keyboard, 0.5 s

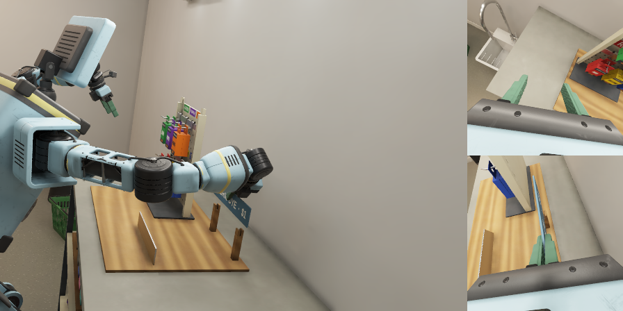R 63 407 1391, -25 71 66, 94 0 35, 3. L -470 281 1899, 47 82 32, 58 0 -82, 68. Base. Camera 1420, 3 19 98, 98 -17 0

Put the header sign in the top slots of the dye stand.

R> a16 r117 w26 x3
